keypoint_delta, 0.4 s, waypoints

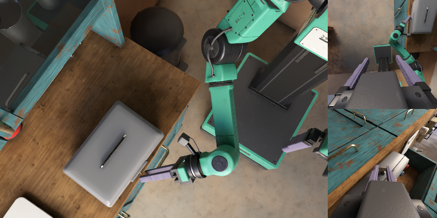R -45 962 25, -86 49 -16, -36 -79 -49, 22. L 247 555 38, 0 100 0, -84 0 54, 80. Camera 996, 0 98 22, 100 0 0

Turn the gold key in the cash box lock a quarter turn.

R509526514473435462495464492 L500500500500500500500500500
